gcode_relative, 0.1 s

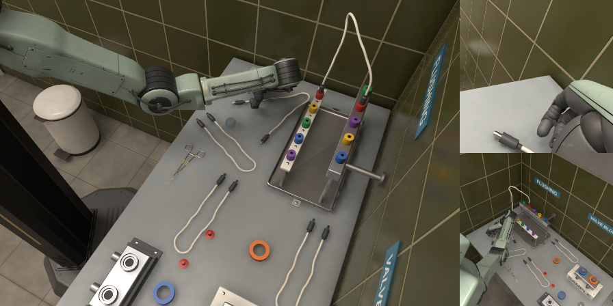R 646 212 892, -20 -1 -98, -7 100 0, 16, tips 22 32 129, 23 81 130, 8 52 90, -14 48 80. Base. Camera 521 -584 1770, 4 55 -83, 100 -7 0

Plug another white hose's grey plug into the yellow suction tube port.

G91 G1 X-7.0 Y1.1 Z-3.2 A0.0 B0.0 C0.0 S15.5
